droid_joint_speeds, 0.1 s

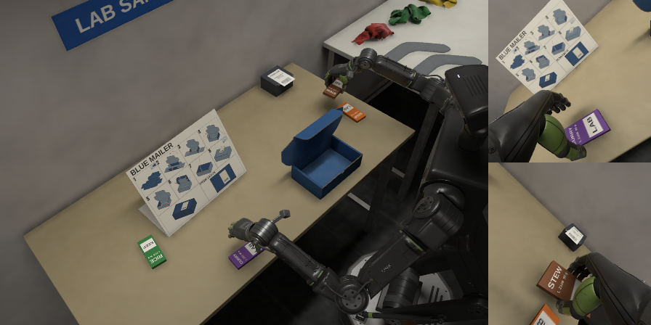R joints 32 57 -14 89 48 -71 17, 549 -468 975, 6 -1 -100, 98 -17 6, 53, tips 16 13 124, 21 81 125, 4 81 125, -12 81 122, -27 76 109. L joints 36 49 -18 86 62 -73 -13, 555 368 944, 1 0 -100, -92 38 -1, 81, tips 15 2 124, 21 -95 126, 4 -94 125, -12 -96 122, -27 -94 107. Torso joints 456. Base. Camera 158 979 2186, 35 -55 -76, -88 -46 -7

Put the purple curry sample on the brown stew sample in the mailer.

[0.00, 0.00, 0.00, 0.00, 0.00, 0.00, 0.00, 0.61, 0.000, 0.000, 0.000, 0.000, 0.000, 0.000, 0.000, 0.000, 0.000, 0.000, 0.000, 0.000, 0.000, 0.000, 0.000, 0.08, -0.05, -0.07, -0.11, 0.00, -0.04, -0.10, 0.16, 0.000, 0.000, 0.000, 0.000, 0.000, 0.000, 0.000, 0.000, 0.000, 0.000, 0.000, 0.000, 0.000, 0.000, 0.000, 0.000, 0.000, 0.000, 0.00]
